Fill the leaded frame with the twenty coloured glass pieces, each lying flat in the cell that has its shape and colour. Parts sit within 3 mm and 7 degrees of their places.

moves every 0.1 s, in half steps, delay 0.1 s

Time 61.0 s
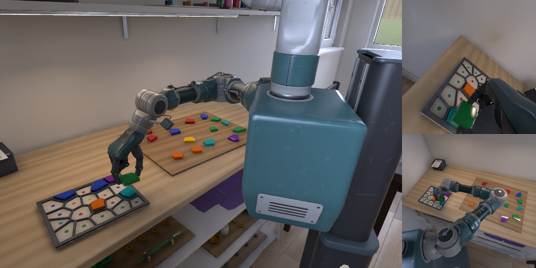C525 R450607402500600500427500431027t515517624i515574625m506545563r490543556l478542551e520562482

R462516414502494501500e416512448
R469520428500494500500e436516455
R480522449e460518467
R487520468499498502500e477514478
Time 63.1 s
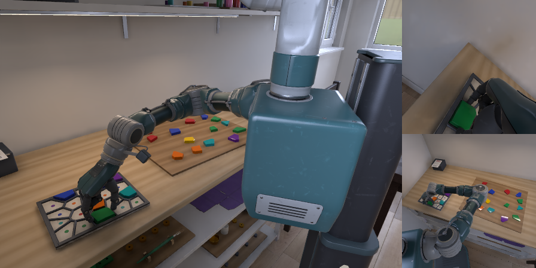C525 R439618381500600500432500426032t515514624i514577625m506545563r490543556l478542551e499570469

R503496497m500500506r500499503l500499503
R503476497i501501500m500500506r500498506l501498505
R500456503500504500500t501504500i501497500m500499507r500499507l501499506
R503450531500514500500i501496500
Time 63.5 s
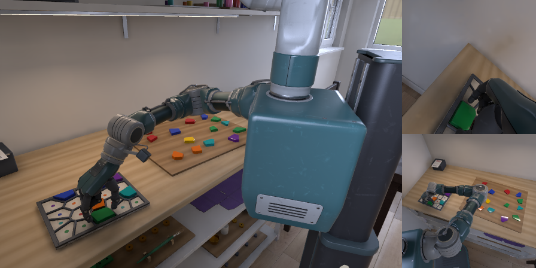C525 R439616381500600500432500426035t515513624i514580625m506545569r490541560l478540554e499569469

R507456560500524500500t501508499i501492499m500499501r500500501l500500501
R511470587500532500500t500501500i500499500m500500501r500500501l500500501
R512486601500536500500m500500501e574482546
R510496607501536498500e578482544
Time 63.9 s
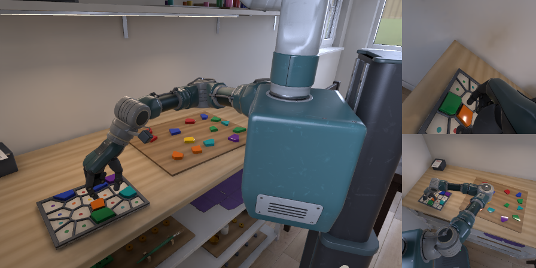C525 R440607393500600500422500438025t516519624i516574625m506544573r490540565l478539558e507564475

R510498607503536500500e577482538
R510498607502536501500
R512498607500536500500
R511500608500538500500
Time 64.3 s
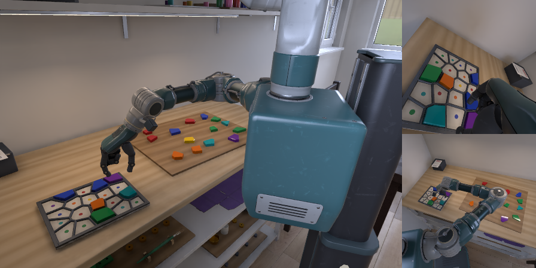C525 R442607416499600500408500461029t515516624i515577625m506543574r490540566l478539560e524561484

R511500608503538500500
R511500608503536500500
R511498606502536501500
R512500607502536501500
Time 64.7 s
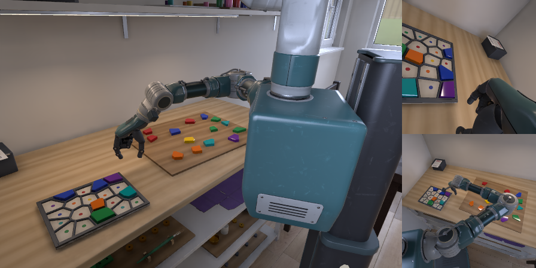C525 R444607440500600500401500487029t515516624i515577625m506543574r490540566l478539560e538559487

R512500607500536500500
R511500608500536500500
R510500607502536501500
R511504606502538501500
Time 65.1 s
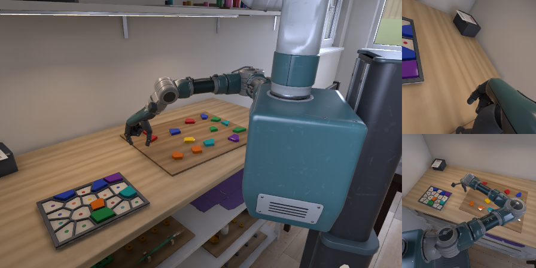C525 R446607463499600500401499514029t515516624i515577625m506543574r490540566l478539560e549557489

R512506604502536501500
R510510594502532501500
R508514577502528501500e507494501
R506516555501520498500
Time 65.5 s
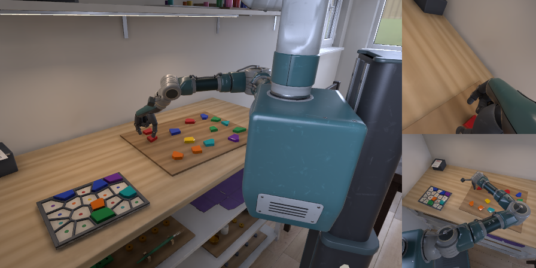C525 R448609485499600500408499539029t515516624i515577625m506543574r490540566l478539560e554556489

R505512535501514498500
R504508514
R502502501502502501500
hold
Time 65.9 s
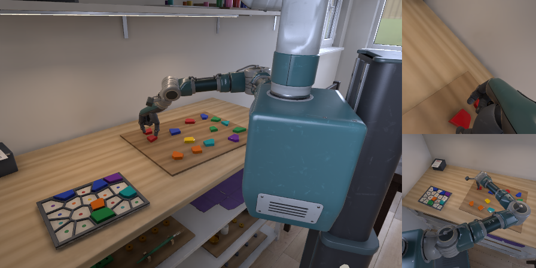C525 R449612494499600500413499549029t515516624i515577625m506543574r490540566l478539560e554555489

hold
R505510507
R507524514499500502500t500503500i500497500
R507528511t500505500i500495500
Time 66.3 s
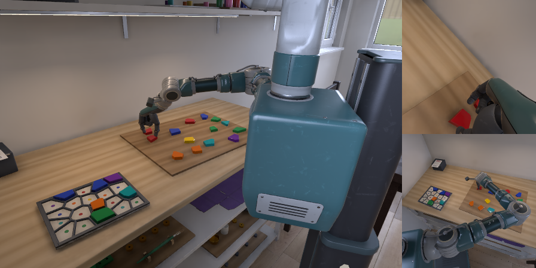C525 R449613495499600501413499549029t515516624i515577625m506543574r490540566l478539560e554556489

R503524503
R500516497t500504500i500495500
R500508497t500504500i500495500
Rt500504500i500495500
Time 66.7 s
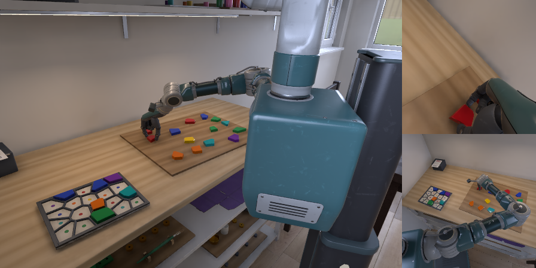C525 R450618496498600500413499549022t515521624i515572625m506543574r490540566l478539560e554556488

Rt500504500i500495500
R503498497t500502499i500497499
Rt500506499i500493498m500500498r500500499l500500498
R501494498t500510498i501490497m500500497r500500497l501500497
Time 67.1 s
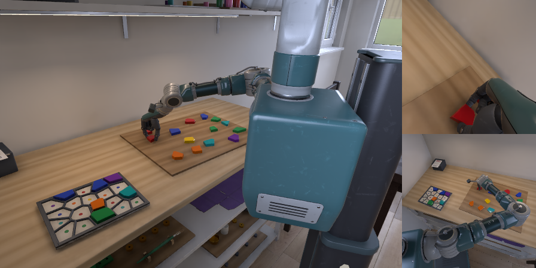C525 R450618496498600500413498549018t515523624i515569626m506543574r490540566l478539560e554557488

R501472498m500500497
R499450494500498503500m500500497r500500497l501501497
R494448479500480503500t501510498i501491498m500500497r500500497
R488460461500460500500m500500497l500500498
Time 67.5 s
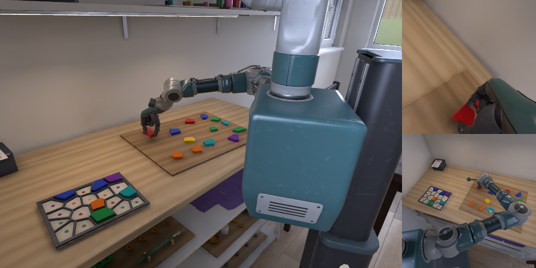C525 R450612496497600500412497548017t515523624i515568625m506544570r490540562l479540556e555556488

R480474446500448500500m500500497r500500497l500500498
R476484435500444500500
R474492431500444500500m500500497r500501497l500501498
R477494431500442500500
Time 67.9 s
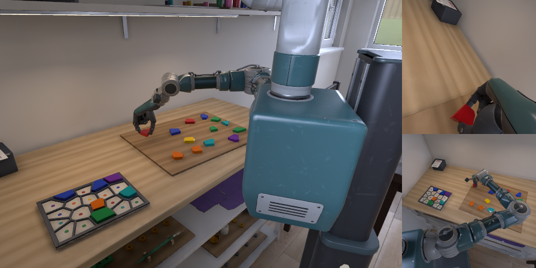C525 R445607484498600500401498511017t515523624i515568625m506544567r490540559l479540554e554555489

R477496431500442500500m500500497r500501498l500501498
R477498431500442500500e457506498
R475500430500442500500e449506496
R474498431500442500500m500501499r499501499l500501499
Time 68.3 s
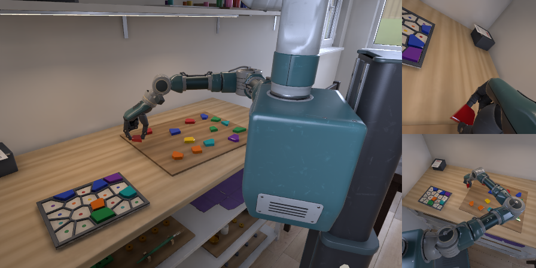C525 R440607470498600499405498469017t515523624i515568625m506544564r490541557l478541552e546557488

R475500430500442500500
R477500431500442500500
R477500431500442500500
R477498431500442500500
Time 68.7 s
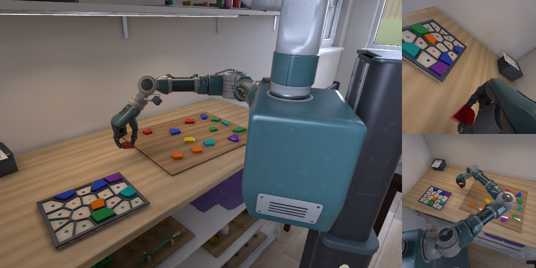C525 R434607456498600499426498433018t515524624i515568625m506545563r490542556l478542551e533560486

R477498431500442500500
R475498430500442500500
R475498430500444500500e419506463
R477498431500444500500e420502459
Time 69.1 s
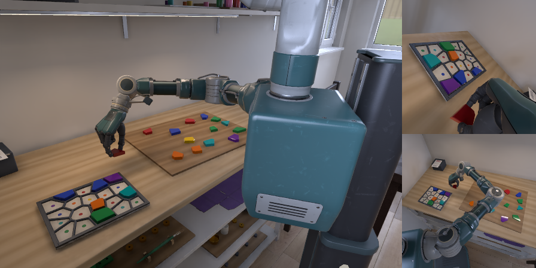C525 R429607441499600498461498408018t515524624i515568625m506545563r490542556l478542551e518563481

R475498433502442501500e416502451
R477502431503442500500
R475504430503442500500
R477506431501442498500
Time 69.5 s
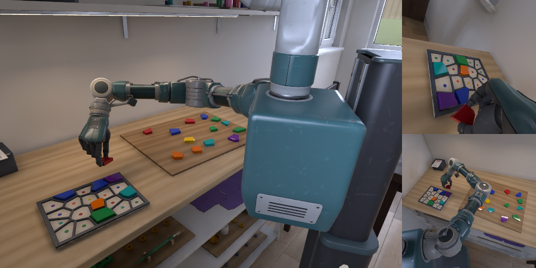C525 R424607427500600499503499400018t515524624i515568625m506545563r490542556l478542551e500564471

R477508431501444498500
R477512434502444501500
R481516442502450501500
R486518452502458501500
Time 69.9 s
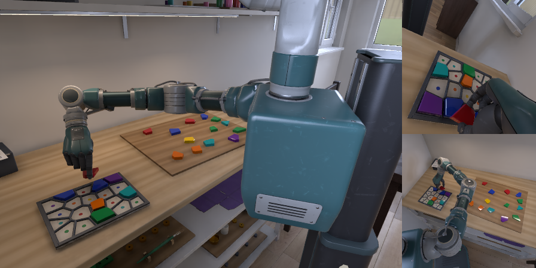C525 R418610413500600499543499410018t515524624i515568625m506545563r490542556l478542551e484564455

R491518467503468500500
R497514479503478500500
R499506489
R501502496500496500500
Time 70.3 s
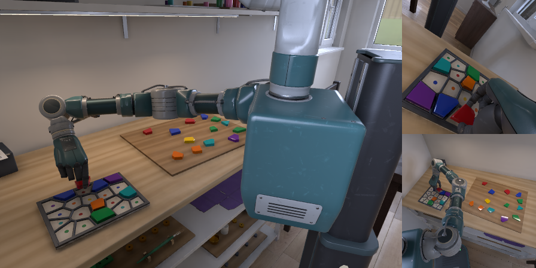C525 R416613407500600500561500421018t515524624i515568625m506545563r490542556l478542551e477564443

Re497492495
hold
hold
R503504497500502500500
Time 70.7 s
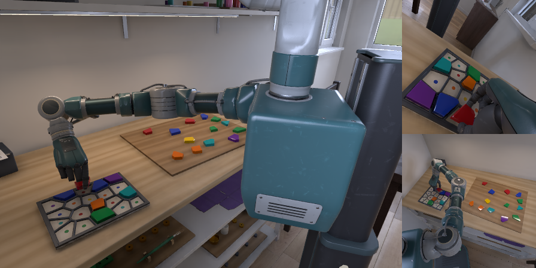C525 R416614407500600500562500421018t515524624i515568625m506545563r490542556l478542551e476563442

R504512495500504500500
R504518495
R503518497t501508499i501493499r500501499
R503512497t500503500i500498500r500501500
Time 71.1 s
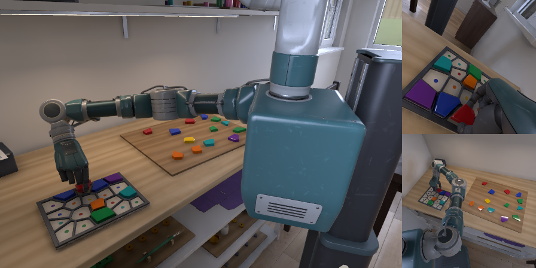C525 R416616407500600500560500420018t515524624i515568625m506545563r490542556l478542551e476565442

R503506497t500499500i500501500r500499500
Rt500498500r500499500
R501500498t500497500i500501500
Rt500497500i500502500
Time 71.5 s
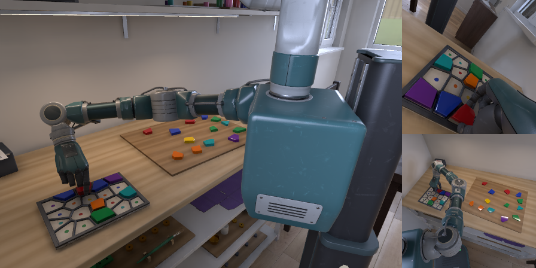C525 R416618407500600500560500420020t515522624i515570625m506545563r490542556l478542551e476566442

Rt500496500
hold
Rt500497500
R503496497
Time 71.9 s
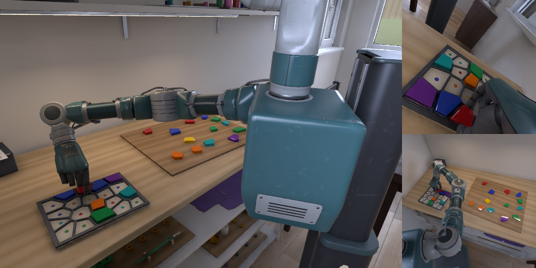C525 R416618407500600500560500420024t515519624i515572625m506545563r490542556l478542551e476566442

R503474497t501500500i500501500m500499504r500499502l500498503
R506450502502504501500t500499500i500503500m500500506r500499506l500499503
R523446529502518501500t500495500i500508500m500500506r500499505l501498506
R545458558500536500500m500500506l501499503
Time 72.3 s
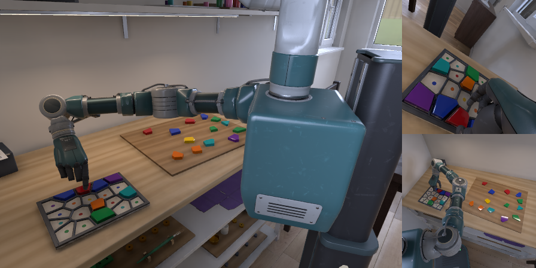C525 R417611407500600501558501419026t515518624i515574625m506544568r490540560l478541553e477564444

R562474585499548502500m500499505r500500502e590502617
R570488595499552502500r500500502l500500502e607498615
R574496596498554499500m500500502r500500502
R574498596498554499500r500500502
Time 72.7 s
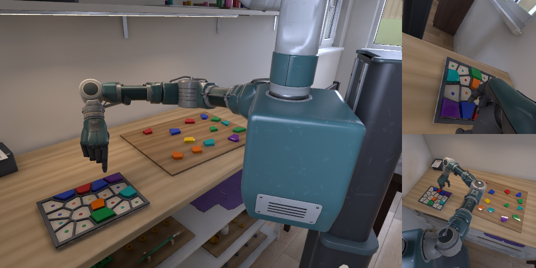C525 R430607426499600501527501404033t515514624i515580625m506543573r490540563l478540557e495563466

R573498597500554500500m500500501r500500502l500500502
R573498597500554500500r500500502
R573500597500554500500r500500502e626482548
R573500597500554500500l501499501
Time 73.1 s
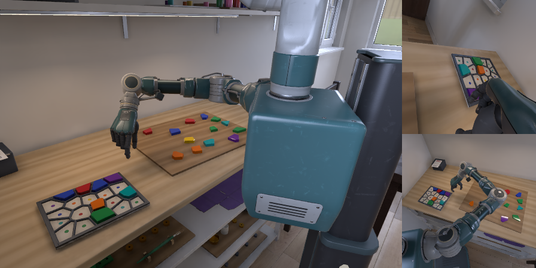C525 R445606447499600500487500401033t515513624i515580625m506543574r490540565l478540559e521563483

R571498599500552500500
R571498599500552500500
R573498597500554500500
R573498597502554501500
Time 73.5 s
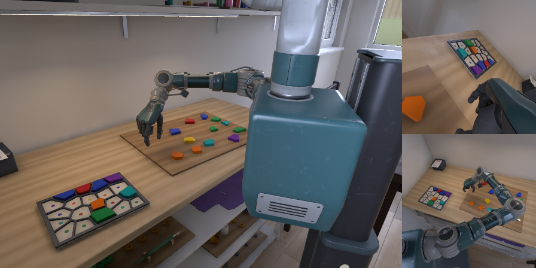C525 R460607468499600500450500414033t515513624i515580625m506543574r490540566l479539560e548558488

R573498597502552501500
R573498597500552500500
R573500597501554498500
R573500597501554498500
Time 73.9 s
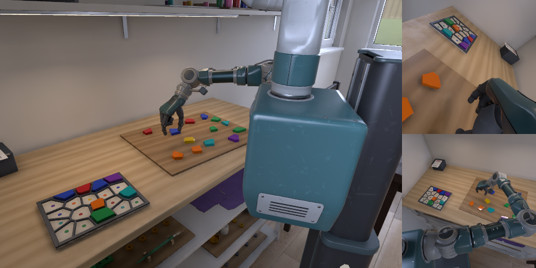C525 R475606490499600500420499440033t515513624i515580625m506543574r490540566l479539560e569550487

R573498597502554501500e565476479
R574498598502554501500
R573498597502554501500
R573498597500552500500
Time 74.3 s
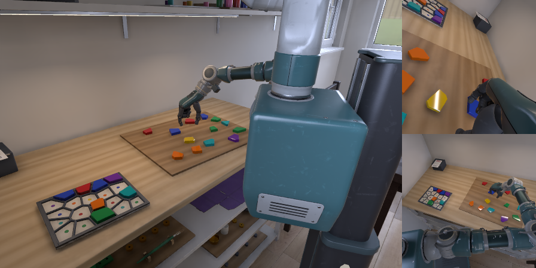C525 R491607511499600500403499476033t515513624i515580625m506543574r490540566l479539560e583544482

R573498597500552500500
R573500597501554498500
R571502596503554500500
R570504595503552500500
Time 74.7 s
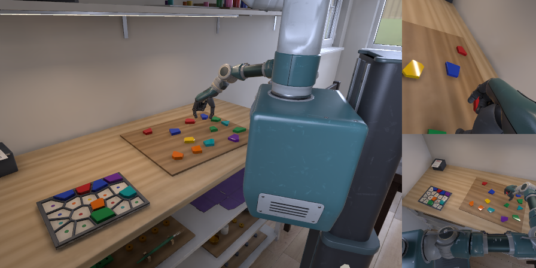C525 R506607533499600500401499515033t515513624i515580625m506543574r490540566l479539560e590540479

R563510584502548501500
R553514570502540501500
R537516549501530498500
R523516529501520498500
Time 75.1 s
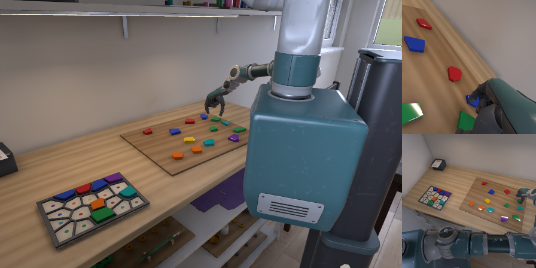C525 R519610550499600500411499546033t515513624i515580625m506543574r490540566l479539560e591539478

R510510513
hold
hold
hold
hold
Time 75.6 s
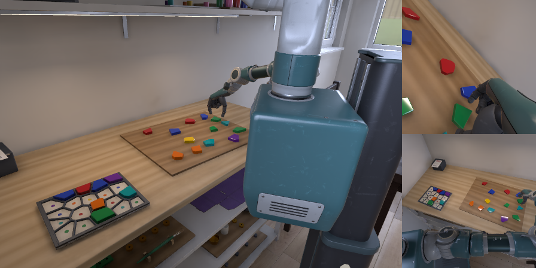C525 R520612553499600501414499551033t515513624i515580625m506543574r490540566l479539560e590539479

hold
R498498496
hold
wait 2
R498512506499500502500
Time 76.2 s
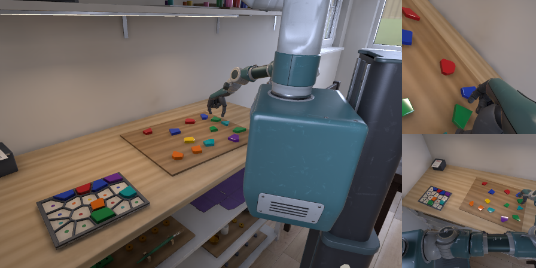C525 R520611553499600501414499551033t515513624i515580625m506543574r490540566l479539560e590539479

R497526513t500503500i500497500
R497532510500500503500t500505500i500495500
R500526500t500505500i500495500
R503514497500500500500t500504500i500495500
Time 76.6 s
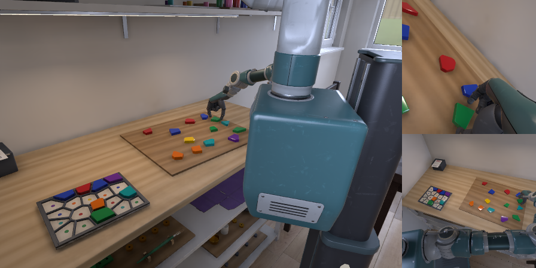C525 R520617555498600500414498551029t515516624i515577625m506543574r490540566l479539560e587542480

R500504497t500504500i500495500
R500502497t500504500i500495500
Rt500504500i500495500
Rt500501500i500497500
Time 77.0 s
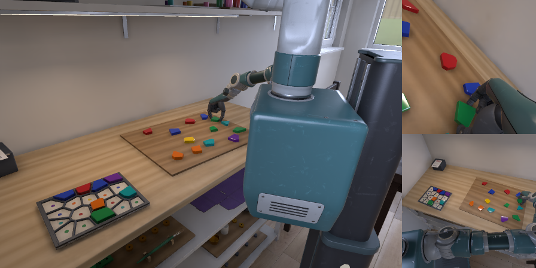C525 R520618555498600500414498551023t515520625i515572626m506543574r490540566l479539560e586543481

R500498497t500505499i501493499m500500498r500500498l500501498
R500494497t501510498i502489497m500500497r500500497l501500497
R500474497m500500497
R496450492500498500500t501512498i501489498m500500497r500500497l501500497
R484442466500484500500m500500497r500500497
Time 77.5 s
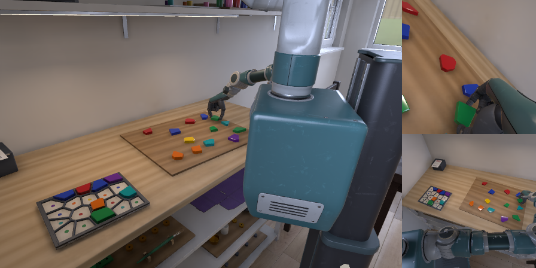C525 R520615555498600500414498551022t515520624i516570625m506543571r490540563l479539557e587542480

R470450436500468500500m500500497l500500497
R456468409500460500500m500500497r500500497l500500498
R448484394499456502500
R445496389499454502500t501511498m500500497r500501497l500501498
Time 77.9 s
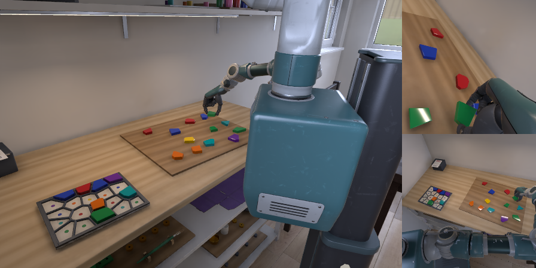C525 R513607540498600500405498530021t515521624i515571626m506543568r490540560l479539554e591539478

R445498389499454502500
R446498387499454502500m500500497r500501498l500501498
R446498387499454502500
R445500389500454500500
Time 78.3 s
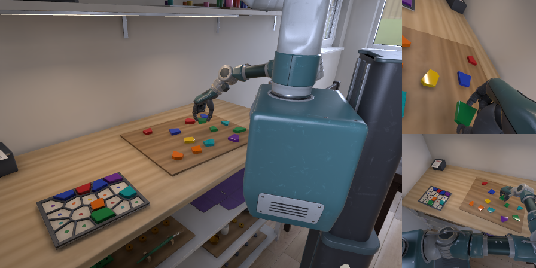C525 R501606517497600499400497497021t515521624i515571626m507543564r490541558l479540552e593539477

R443500387500454500500m500501499r500501499l500501499
R445500389497454500500
R445498389497454500500
R445498389499454502500m500501499r499501499
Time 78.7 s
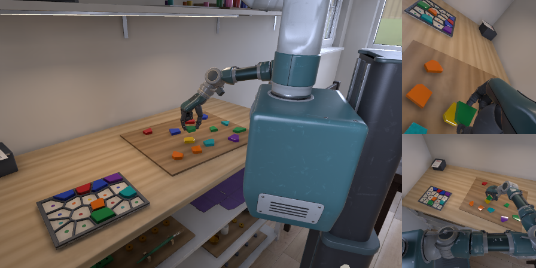C525 R490606494498600499407498463022t515521624i515571626m506544563r490542557l478541551e589541479

R446498387500456500500
R447500388500456500500
R446500387500454500500
R446498387499454502500
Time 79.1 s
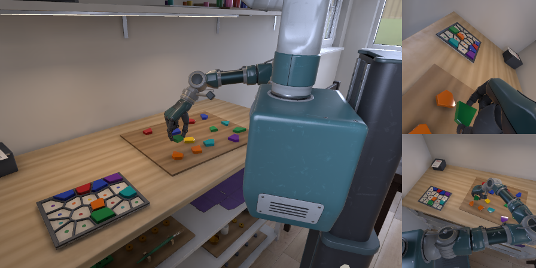C525 R478606470498600499424498435022t515521624i515571626m506545562r490542556l478542551e578547484

R447498388499454502500
R447498388500454500500
R446500387500456500500e393536507
R446498387500456500500e386528499
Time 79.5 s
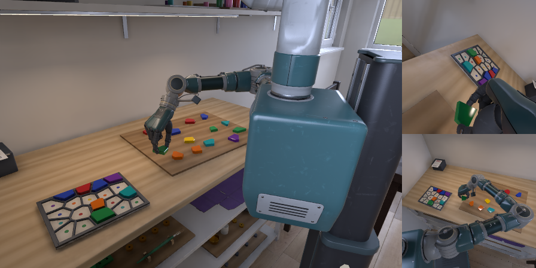C525 R467606447499600498451498413022t515521624i515571626m506545562r490542556l478542551e558555488

R447498388500454500500
R447498388500454500500
R447498388500456503500
R447498388500456503500
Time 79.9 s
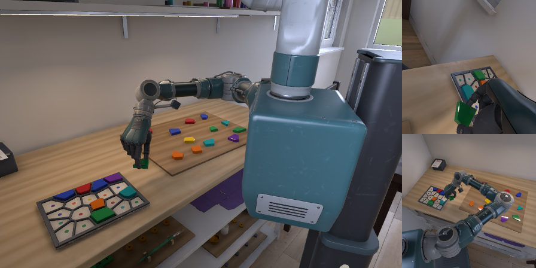C525 R455606423500600498482498402022t515521624i515571626m506545562r490542556l478542551e532562486

R447500388500456500500e373516440
R447500388500454500500e373510428
R449500387502454501500e380510416
R449504387502456501500e388510404
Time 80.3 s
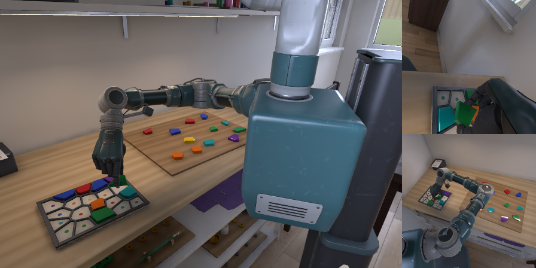C525 R444606400500600499516499401022t515521624i515571626m506545562r490542556l478542551e505566474

R450508391502456501500e397502396
R456516403502460501500
R463520420502466501500
R476524444500476500500
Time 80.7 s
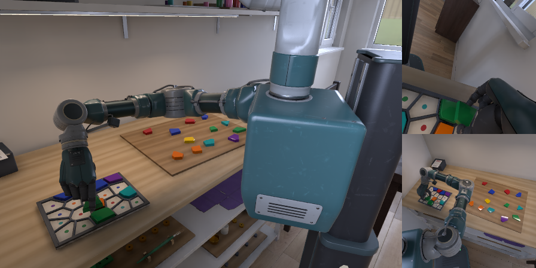C525 R433609378500600500545500411022t515521624i515571626m506545562r490542556l478542551e483567452

R485520464499484502500
R493512484500492503500
hold
hold
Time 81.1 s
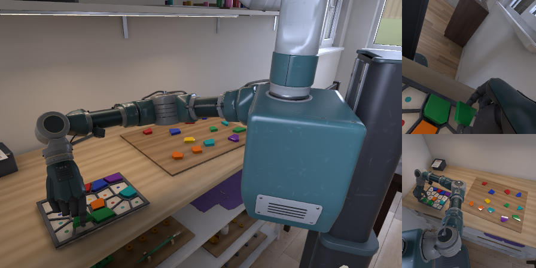C525 R430613372500600500554500416022t515521624i515571626m506545562r490542556l478542551e477568441

hold
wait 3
R503500500
hold
hold
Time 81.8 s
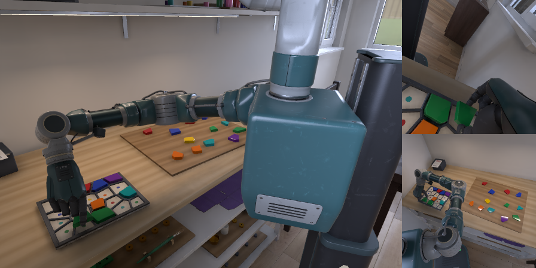C525 R430613372499600500554500416022t515521624i515571626m506545562r490542556l478542551e477568441

R503498497
R503500497501500498500
R503508497
R501516498500502500500
R501520498
R501520498t500508499i501492498r500501500
